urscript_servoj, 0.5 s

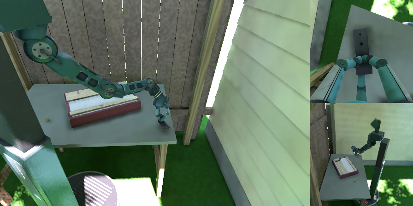R joints 29 36 51 -45 -61 -131, 494 -347 52, -17 -21 -96, -36 92 -14, 0, tips 0 -4 152, 7 4 152, -10 6 151. Torso joints 718. Base. Camera -319 -678 819, 73 35 -59, 46 -89 5
servoj([0.4986, 0.6251, 0.8854, -0.7788, -1.0623, -2.2804])
rq_move(255)
set_thumb([0.000, -0.004, 0.152])
set_index([0.007, 0.004, 0.152])
set_middle([-0.010, 0.006, 0.151])
set_torso([0.718])
set_base([0.000, 0.000, 0.0000])

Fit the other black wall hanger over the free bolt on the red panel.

servoj([0.4972, 0.6228, 0.8929, -0.7779, -1.0670, -2.2838])
rq_move(221)
set_thumb([0.000, 0.016, 0.138])
set_index([-0.019, -0.011, 0.131])
set_middle([0.014, -0.008, 0.134])
set_torso([0.770])
set_base([0.000, 0.000, 0.0003])
